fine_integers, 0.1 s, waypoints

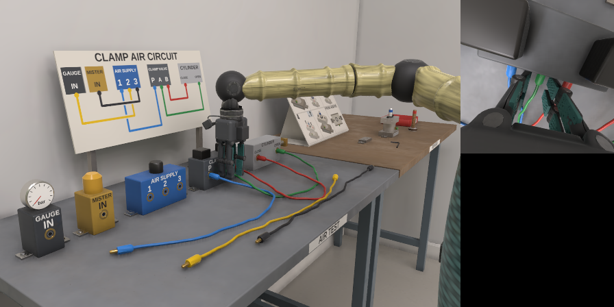R 817 -188 50, 2 0 -100, 12 -99 0, 32. Camera 52 607 377, 67 -70 -25, -72 -69 0
81678,-18843,5013,31323,1821,234,3164

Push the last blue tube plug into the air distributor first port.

81252,-18840,5675,31313,1825,192,3164
